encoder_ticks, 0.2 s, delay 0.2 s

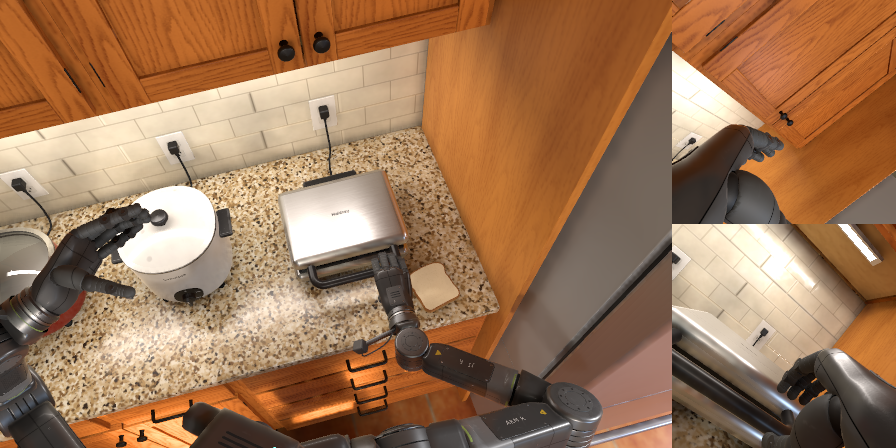R joints -1 70 -28 134 -28 -53 88, 438 -301 118, 69 -5 -72, 72 0 69, 44, tips 15 17 125, 21 76 125, 4 77 125, -12 77 122, -28 79 110. L joints 82 36 -14 119 87 -62 109, 320 73 642, -18 -98 8, -98 17 -11, 96, tips 15 12 123, 21 -106 124, 4 -106 125, -13 -107 122, -28 -104 102. Torso joints 381. Camera -79 -167 1232, 52 -5 -85, -23 -97 -9
2033,2847,1728,3577,1735,1448,3048,44,15,17,125,21,76,125,4,77,125,-12,77,122,-28,79,110,2979,2459,1884,3398,3041,1337,3288,96,15,12,123,21,-106,124,4,-106,125,-13,-107,122,-28,-104,102,381

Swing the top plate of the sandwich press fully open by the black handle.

2030,2841,1724,3575,1726,1449,3044,44,15,17,125,21,76,125,4,76,125,-12,77,122,-28,79,110,2979,2459,1884,3398,3041,1337,3288,96,15,12,123,21,-106,124,4,-106,125,-13,-107,122,-28,-104,102,381
